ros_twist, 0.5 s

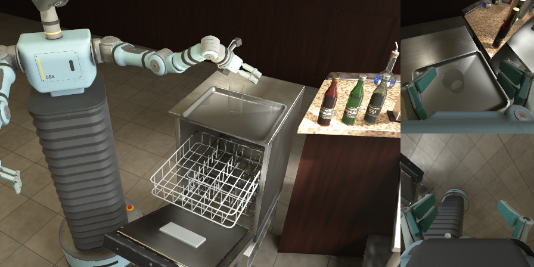R 553 -212 1126, 0 0 -100, 0 -100 0, 120. L 375 687 1347, -30 72 -63, 91 40 3, 120. Camera 1443 190 1911, -77 23 -59, 28 96 1

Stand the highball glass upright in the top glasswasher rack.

right_twist: {linear: {x: 0.000, y: 0.000, z: 0.000}, angular: {x: 0.00, y: 0.00, z: 0.00}}
right_gripper: {position: 0.120}
left_twist: {linear: {x: -0.066, y: -0.017, z: -0.166}, angular: {x: 0.05, y: 0.07, z: 0.47}}
left_gripper: {position: 0.096}
